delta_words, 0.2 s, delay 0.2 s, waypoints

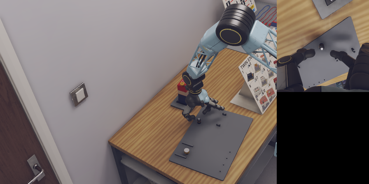R 128 1364 1354, 6 100 3, 92 -7 38, 44, tips 0 -35 158, 30 122 159, 0 32 160, -30 122 159. Camera 1424, -9 65 76, 99 14 0

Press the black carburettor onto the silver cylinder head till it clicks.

R down 11 tipaway 0 close 1t500500501i500504496m500499500r500503497
